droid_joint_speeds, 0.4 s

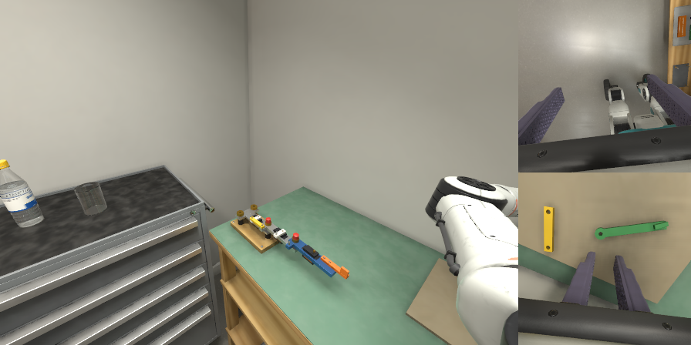R joints 77 66 109 54 91 81 132, 26 -798 47, 0 0 -100, 95 30 0, 29. L joints 125 39 -99 102 -60 98 -117, 409 163 319, 0 0 -100, 0 -100 0, 128. Torso joints 408. Base. Head -40 25. Camera 141 -59 560, 70 -58 -42, -64 -77 0

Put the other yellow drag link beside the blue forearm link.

[0.00, -0.01, -0.01, 0.00, 0.00, 0.00, 0.01, 0.77, -0.01, -0.01, -0.01, -0.02, -0.01, 0.00, -0.02, 0.00, 0.000, -0.220, 0.000, 0.000, 0.00, 0.00]
